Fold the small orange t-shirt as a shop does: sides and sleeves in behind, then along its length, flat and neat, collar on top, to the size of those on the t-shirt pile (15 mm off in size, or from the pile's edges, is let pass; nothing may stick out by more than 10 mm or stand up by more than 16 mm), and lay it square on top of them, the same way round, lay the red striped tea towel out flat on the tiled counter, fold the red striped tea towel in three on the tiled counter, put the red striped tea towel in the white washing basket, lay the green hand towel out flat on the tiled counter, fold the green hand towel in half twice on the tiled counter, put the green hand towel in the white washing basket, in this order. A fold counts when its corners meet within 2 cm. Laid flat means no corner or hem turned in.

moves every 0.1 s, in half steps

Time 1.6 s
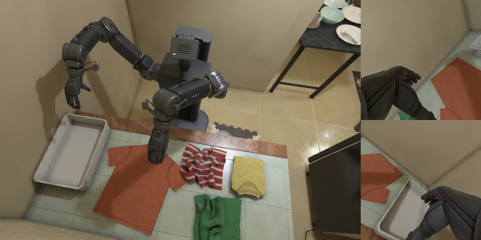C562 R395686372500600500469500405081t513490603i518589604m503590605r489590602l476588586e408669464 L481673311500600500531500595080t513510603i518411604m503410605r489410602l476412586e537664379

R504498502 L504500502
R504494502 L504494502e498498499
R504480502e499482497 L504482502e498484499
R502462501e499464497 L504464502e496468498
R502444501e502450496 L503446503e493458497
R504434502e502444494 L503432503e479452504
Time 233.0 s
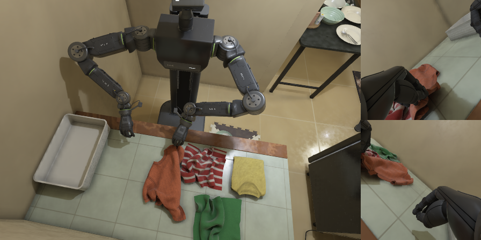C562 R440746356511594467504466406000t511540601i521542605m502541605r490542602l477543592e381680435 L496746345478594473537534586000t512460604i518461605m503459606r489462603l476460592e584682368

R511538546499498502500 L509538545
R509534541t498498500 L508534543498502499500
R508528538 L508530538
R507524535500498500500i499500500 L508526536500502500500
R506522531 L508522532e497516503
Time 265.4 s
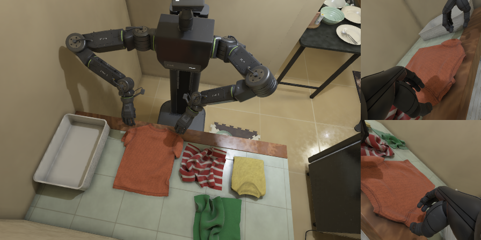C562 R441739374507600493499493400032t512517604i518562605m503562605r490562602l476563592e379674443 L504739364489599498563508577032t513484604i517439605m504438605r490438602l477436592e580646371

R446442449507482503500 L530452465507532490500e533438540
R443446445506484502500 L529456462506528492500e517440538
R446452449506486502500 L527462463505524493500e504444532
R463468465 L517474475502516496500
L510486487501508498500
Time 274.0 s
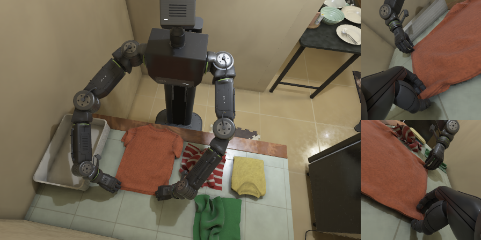C562 R423758294502600499592498460021t513523604i518556605m503556605r490555602l477558592e398691371 L485758285497600500600503500016t513475605i518447606m503446605r490446602l477442592e550691339

R509498499i500496500m500496500r500495500l500494500 L497502503t500495500i500507499m500505500r500505500l500505500
R507500499t500504500i500496500m500496500r500495500l500494500 L494502504t500495500i500507499m500505500r500505500l500505500
R507502499t500504500i500496500m500496500r500495500l500494500 L494502504t500496500m500505500r500506500l500505500
R509504499t500504500i500496500m500496500r500495500l500494500 L494502504t500495500i500505500m500504500r500506500l500506500
R508504501t500504500i500496500m500496500r500495500l500494500 L497502503t500494500i500505500m500504501r500506500l500506500
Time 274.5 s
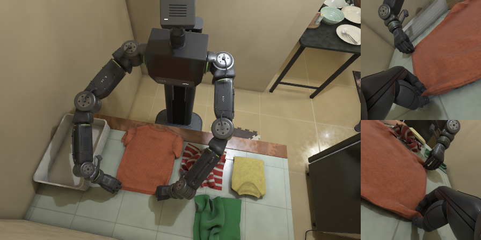C562 R424759293502600499592498460009t513528604i518550605m504550605r490548602l477548592e399691371 L484758285497600500600503500003t513470605i518455606m503454605r490454603l477450592e548691340

R506504501t500504500i500496500m500496500r500495500l500494499 Lt500493499i500506499m500504500r500506500l500506500
Rt500505500i500496500m500496500r500495500l500494499 Lt500494499i500506498m500505500r500506500l500506500
Rt500505500i500496500m500496500r500495500l500495500 Lt500496499i499504499m500506500l500506500
Rt500505500i500496501m500496501r500495500 Lt500494499i499503499m500504500
Rt500506500i500495500m500496501 Lt502477491i498511495m501504497r500501499
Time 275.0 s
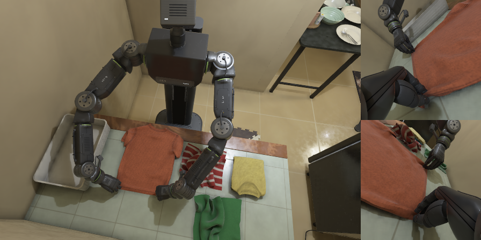C562 R425759293502600498592497460000t513532605i518545605m503545605r489541602l476541592e400691370 L483758285497600500600503500001t512471606i518457606m503458606r490461603l476459592e548691340

Rt500508499i500494499m500495500 L502504501t505461480i497520490m501508494
Rt500507498i500497499m500498499 Lt507453469i497526485m501512492
Rt502523491i499489495m500494496 L499502502
Rt505538480i498480490m501489494
Rt507546470i497475486m502486493
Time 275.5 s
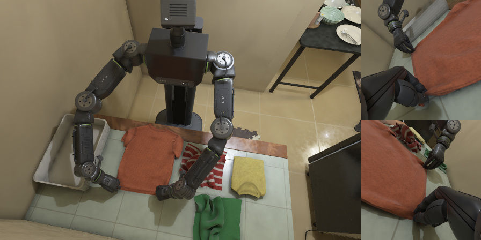C562 R425758293502600498592498460000t513534606i518543606m503543605r489538602l477539592e400691370 L483758285497600500600503500000t513468606i518457606m504457606r490462602l477460592e548691340

hold
hold
R499488506i497474486 L502488505
R498472510 L504470506500502500500
R499456513 L507454509
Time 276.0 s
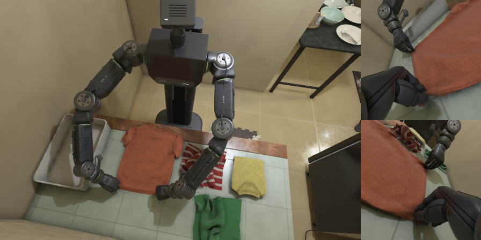C562 R425758293502600499592498460000t513537605i518545606m501543606r489538602l477539592e398690371 L483758285497600500600503500000t513468605i518457606m505457606r490462602l477460592e549690339

R499444517t507542471 L509442515
R501436522m503486492 L510436517500498500500
R502434525503502499500 L509434519
R504432526503504499500i496473485 L509434524501494498500e538448499
R504434530502508501500 L511432526501490498500e539440499
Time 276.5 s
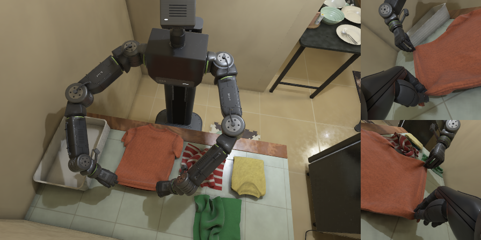C562 R425745297502600499591498459000t514539605i519545606m503544607r489538602l477539592e391683376 L485744288498600500600502501000t513468605i518457606m505457606r490462602l477460592e558681338

R508432536502510501500e466454533 L510430533501486498500
R511430541502510501500e466450533 L512430538501486498500
R513428547502510501500e469452537 L512428542501486498500
R514430549502512501500 L515430546501486498500
R514428549502512501500 L515428546501486498500
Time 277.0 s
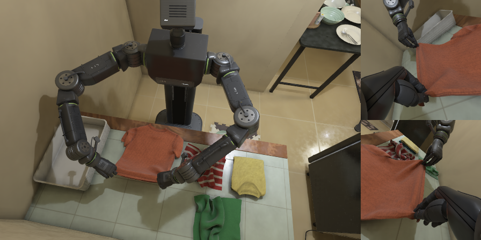C562 R426730306500600499588499453000t514539605i519545606m504544607r489538602l477539592e383673385 L487730295500600499599501511000t513468605i518457606m505457606r490462602l477460592e568666340

R511432550502512501500 L514430548503486499500
R511434550502510501500 L512432549503488499500
R511434550502510501500 L513434547503490499500
R512436549502510501500 L513436547500490500500e524446521
R510438548500510500500 L513438547500492500500t507456470e522444525
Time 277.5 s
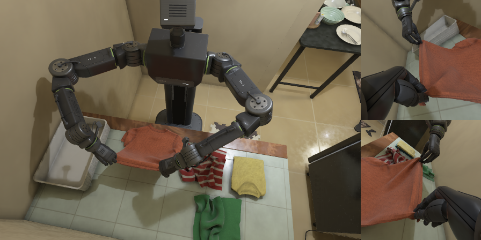C562 R429716316500600500584500445000t514539605i519545606m504544607r489538602l477539592e378666394 L489715305500600500598500520000t513468605i518457606m505457606r490462602l477460592e575654344

R510440548500508500500 L513442547500492500500
R510444548501508498500 L510446548500492500500
R509448545503508499500 L509450545503492499500
R508452543502508501500e492480529 L510452543503492499500
R507456540500506500500 L509458539
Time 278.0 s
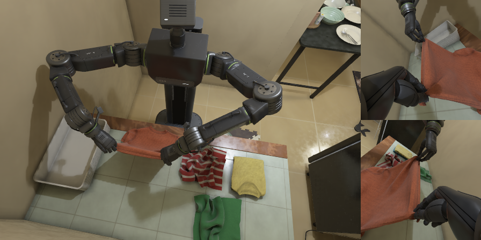C562 R430705325500600500580500440000t514539605i519545606m504544607r489538602l477539592e375663402 L491704314500600500597500526000t513467605i518457606m505457606r490462602l477460592e580643350

R508462536500506500500 L508464536500494500500
R506474527 L507476525
hold
hold
hold
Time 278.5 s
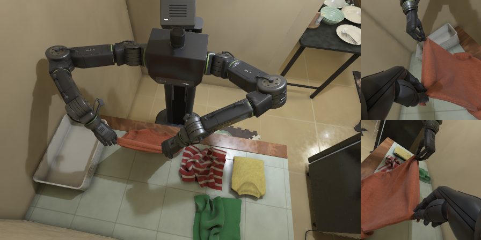C562 R431700330500600500579500438000t514539605i519545606m504544607r489538602l477539592e374661406 L492699319500600500596500528000t513467605i518457606m505457606r490462602l477460592e582640353

hold
hold
hold
hold
hold
hold
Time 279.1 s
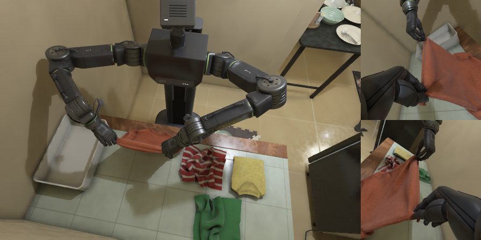C562 R431700330500600500579500438000t514539605i519545606m504544607r489538602l477539592e374661406 L492699319500600500596500528000t513467605i518457606m505457606r490462602l477460592e582640353

R499508491 L499508491
R498518480500498500500 L499518482
R496528470500496500500 L497528471e484516482
R496534463500496500500 L496534463
R495538461500496500500 L495538461
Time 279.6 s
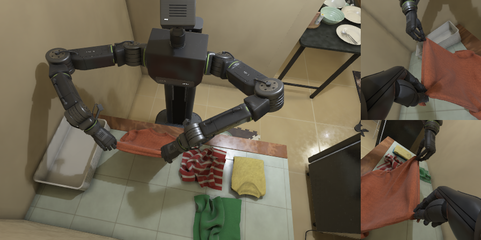C562 R431703326500600500580500439000t514539605i519545606m504544607r489538602l477539592e375662402 L492703315500600500596500528000t513467605i518457606m505457606r490462602l477460592e579642350

R495542461500496500500 L495542461500502500500
R493544460500496500500 L495544461
R494546458497496501500 L494546458
R493548456497496501500 L495550456
R493552456497494501500 L493552456499500502500
